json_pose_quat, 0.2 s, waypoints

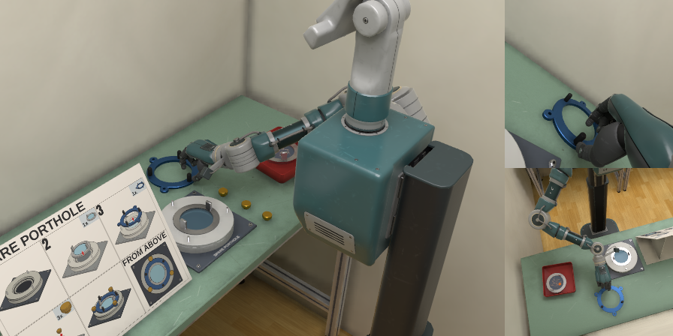R 621 -159 41, 42 -2 -91, 91 -4 42, 17, tips 15 24 125, 15 69 125, 7 43 74, -10 41 66, -22 39 59. Base. Camera -365 871 1112, 48 -64 -60, -78 -62 3
{"arm": {"position": [0.621, -0.159, 0.041], "rotation": [0.154, 0.706, 0.675, 0.147], "gripper": 0.017, "thumb": [0.015, 0.024, 0.125], "index": [0.015, 0.069, 0.125], "middle": [0.007, 0.043, 0.074], "ring": [-0.010, 0.041, 0.066], "little": [-0.022, 0.039, 0.059]}, "base": [0.000, 0.000, 0.000]}

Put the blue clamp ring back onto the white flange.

{"arm": {"position": [0.621, -0.159, 0.025], "rotation": [0.155, 0.706, 0.675, 0.147], "thumb": [0.015, 0.023, 0.125], "index": [0.015, 0.068, 0.125], "middle": [0.007, 0.043, 0.073], "ring": [-0.010, 0.041, 0.065], "little": [-0.021, 0.039, 0.059]}}
